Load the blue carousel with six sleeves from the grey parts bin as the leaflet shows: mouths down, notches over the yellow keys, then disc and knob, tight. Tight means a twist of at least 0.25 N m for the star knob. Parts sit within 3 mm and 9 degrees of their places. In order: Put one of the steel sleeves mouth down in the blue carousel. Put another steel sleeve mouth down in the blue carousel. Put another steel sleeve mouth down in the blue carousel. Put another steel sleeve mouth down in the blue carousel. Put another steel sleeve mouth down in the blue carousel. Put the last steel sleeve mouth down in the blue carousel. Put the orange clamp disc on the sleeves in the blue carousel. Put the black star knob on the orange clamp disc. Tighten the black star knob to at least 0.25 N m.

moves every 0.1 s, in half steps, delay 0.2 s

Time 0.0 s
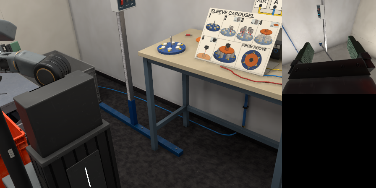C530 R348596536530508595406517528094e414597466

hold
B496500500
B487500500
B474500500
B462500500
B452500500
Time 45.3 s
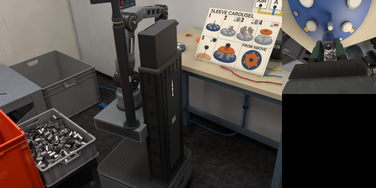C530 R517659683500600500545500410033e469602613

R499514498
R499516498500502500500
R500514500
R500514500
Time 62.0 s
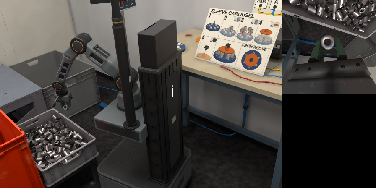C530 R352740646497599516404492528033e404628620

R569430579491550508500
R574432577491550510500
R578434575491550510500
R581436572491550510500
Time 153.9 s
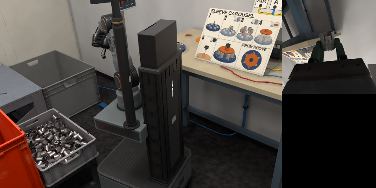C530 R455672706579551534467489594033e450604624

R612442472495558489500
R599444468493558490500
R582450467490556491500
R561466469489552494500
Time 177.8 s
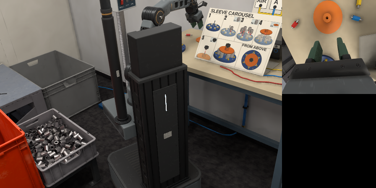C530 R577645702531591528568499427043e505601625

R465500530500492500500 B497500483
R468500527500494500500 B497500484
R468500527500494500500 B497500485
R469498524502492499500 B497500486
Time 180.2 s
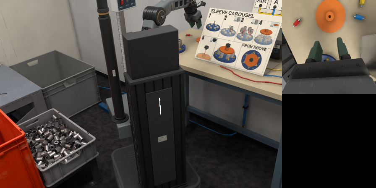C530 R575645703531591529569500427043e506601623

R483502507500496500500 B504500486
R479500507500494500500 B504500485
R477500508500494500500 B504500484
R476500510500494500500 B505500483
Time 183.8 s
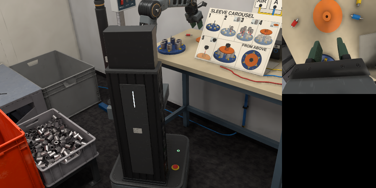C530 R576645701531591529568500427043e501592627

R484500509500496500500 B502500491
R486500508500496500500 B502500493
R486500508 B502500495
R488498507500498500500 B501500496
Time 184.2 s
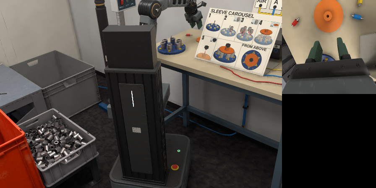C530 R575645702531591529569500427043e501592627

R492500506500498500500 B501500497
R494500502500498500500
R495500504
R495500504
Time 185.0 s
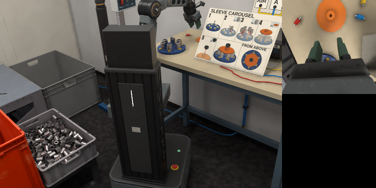C530 R574645704531591529570500429043e501592628

R527506521
R539510531
R548514536
R560518544
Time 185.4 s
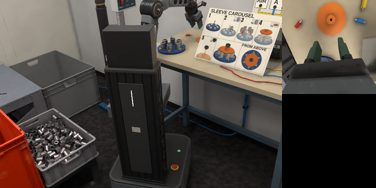C530 R577646707530591529570500429050e503593630

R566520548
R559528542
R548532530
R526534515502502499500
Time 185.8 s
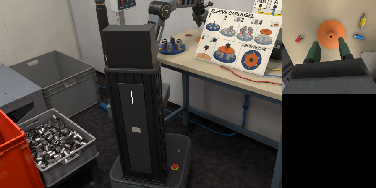C530 R591650716530591529570500429050e514598641

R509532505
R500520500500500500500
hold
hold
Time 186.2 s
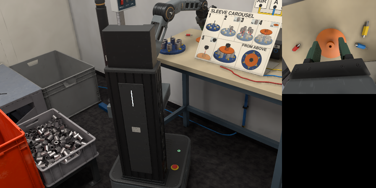C530 R596657719530591529569500428050e520602646

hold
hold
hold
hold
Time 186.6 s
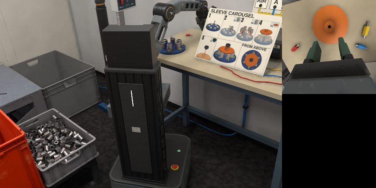C530 R596657719530591529570500428050e520603646

R509496511
R522492521
R534490529
R540486533
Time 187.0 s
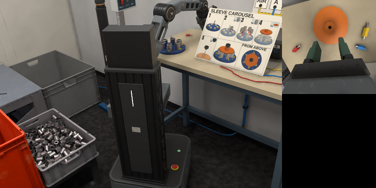C530 R597657721530591529570500428050e521603647

R543488534
R539492531502502499500
R524508520
R508522508
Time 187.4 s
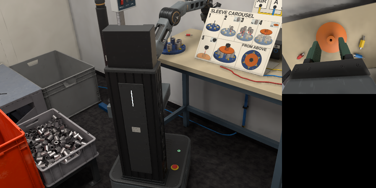C530 R606654728530591529570500428050e529612654

R500518500
hold
R500500500
hold
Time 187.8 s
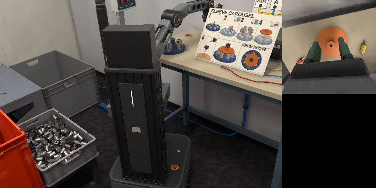C530 R608657729531591529569500428050e532615656

R500502500
R499510498
R502520499
R502524499
R499528498
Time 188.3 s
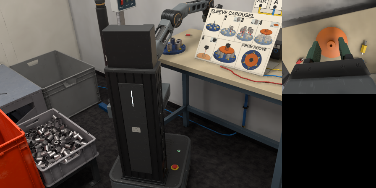C530 R608658729531591529569500428050e531615656

R500528500
R500528500
R500524500
R500520500
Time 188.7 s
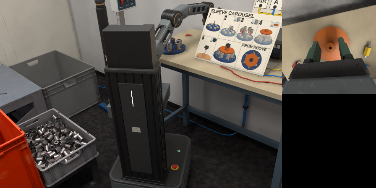C530 R608664729531590530569500428050e532615656

R500516500
R500512500
R500506500
hold
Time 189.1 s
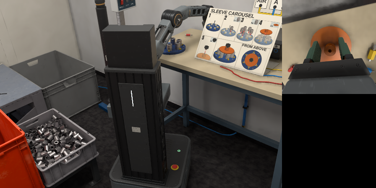C530 R608669729531591529569500428050e532616656

hold
R500500500500500500460
R500500500500500500460
R500500500500500500460
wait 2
R500500500500500500460
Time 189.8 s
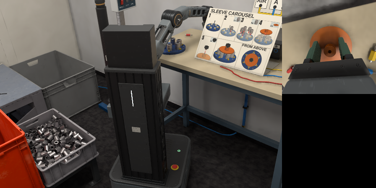C530 R608670729531590530569500428050e532616656

R500500500500500500466
hold
R500498500
R500486500
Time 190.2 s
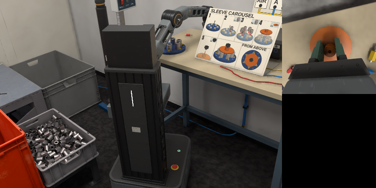C530 R608670729531590529569500428032e532616656

R500470500
R497456499
R491448499
R478440499500498500500
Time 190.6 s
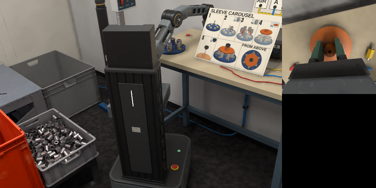C530 R608666729531591529569500428032e532615656

R462436499500496500500
R439438496498496501500
R421442493498494501500
R404448485500492500500
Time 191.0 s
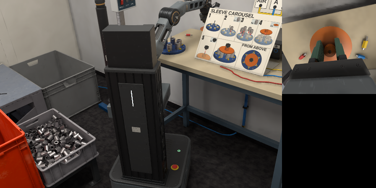C530 R602653729530591530570500429032e528612654

R393456479500490500500
R387464470500490500500
R388472463499492503500
R391478453499492503500
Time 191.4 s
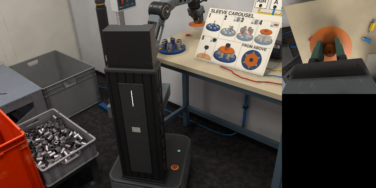C530 R580642725529590532575500434032e514600645

R393482448500490500500
R397486442500490500500
R399490437499490503500
R404498433499490503500
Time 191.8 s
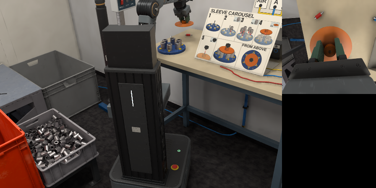C530 R556638715527590534579500439032e499592629

R411502429498492501500
R421506434498492501500
R433510440498492501500
R447514447498494501500
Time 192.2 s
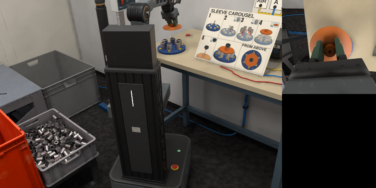C530 R535637700524590536583500444032e486591609

R457514455501494502500
R468512466
R477510473498498501500
R487506486
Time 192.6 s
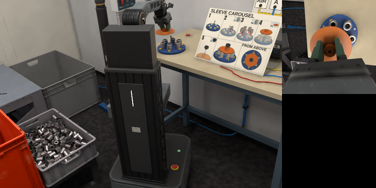C530 R524641690522590537586501448032e481594594

hold
hold
hold
R514500503
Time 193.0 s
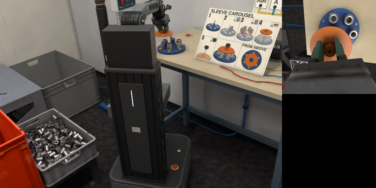C530 R521642687521591536586500449032e480596590

R527500506
R534502509
R539502509502500499500
R536502508
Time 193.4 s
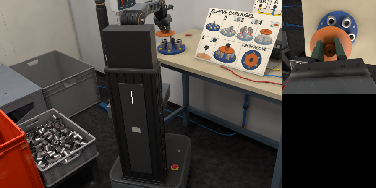C530 R525642688521591536586500449032e479595592

R528504505
R519508505
R510512502
R504514500
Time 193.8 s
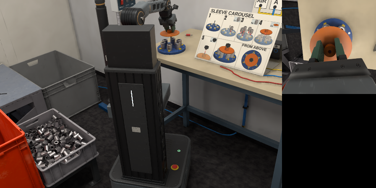C530 R532643690521590537586500449032e479593598

R500514500
R500514500
R500512500
hold
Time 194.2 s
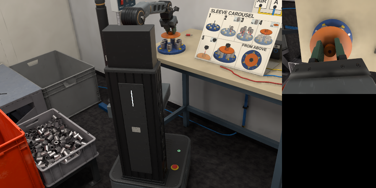C530 R533647690522590537586500449032e480593599

hold
hold
R500508500
R500518500
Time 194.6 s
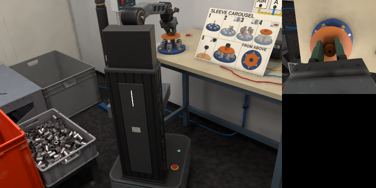C530 R533648690522590537586500449032e480593599

R500522500
R499520498
R500520500
R500518500
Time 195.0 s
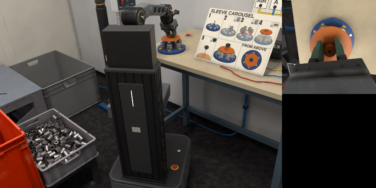C530 R533652690522590537586500449032e480593600

R500516500
R500510500
R500504500
hold
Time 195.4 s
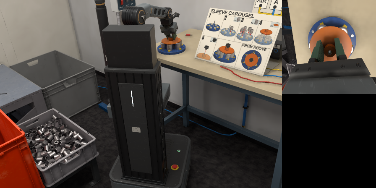C530 R533656690522590537586500449032e480593600

hold
R500504500500500500519
hold
hold
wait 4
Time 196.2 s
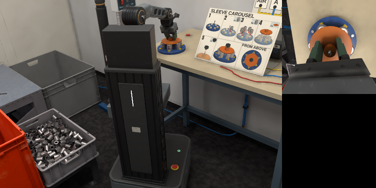C530 R533656690522590537586500449044e481593601

R502500499
R502492499
R500478500
R500462500
R500452500
